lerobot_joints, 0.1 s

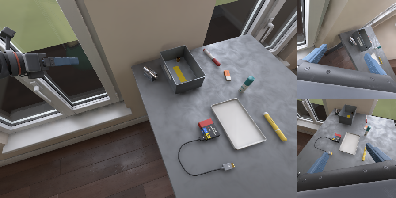R joints -19 73 40 120 -69 66 -45, 609 -519 246, 53 62 -58, 83 -51 22, 110. L joints 87 72 -77 131 63 -51 -108, 709 251 250, 72 -40 -56, -16 -89 43, 110. Torso joints 548. Camera 441 -153 604, 48 21 -85, 30 -95 -6
{"right_j1.pos": -19.0, "right_j2.pos": 73.0, "right_j3.pos": 39.9, "right_j4.pos": 119.5, "right_j5.pos": -69.0, "right_j6.pos": 66.1, "right_j7.pos": -45.1, "right_grip.pos": 100, "left_j1.pos": 87.3, "left_j2.pos": 71.7, "left_j3.pos": -77.4, "left_j4.pos": 131.5, "left_j5.pos": 62.8, "left_j6.pos": -51.3, "left_j7.pos": -107.9, "left_grip.pos": 100, "t1.pos": 548.3}

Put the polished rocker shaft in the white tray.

{"right_j1.pos": -19.0, "right_j2.pos": 73.0, "right_j3.pos": 39.8, "right_j4.pos": 119.5, "right_j5.pos": -68.9, "right_j6.pos": 66.1, "right_j7.pos": -45.1, "right_grip.pos": 100, "left_j1.pos": 86.1, "left_j2.pos": 69.4, "left_j3.pos": -77.0, "left_j4.pos": 130.9, "left_j5.pos": 59.5, "left_j6.pos": -53.8, "left_j7.pos": -98.2, "left_grip.pos": 100, "t1.pos": 548.3}
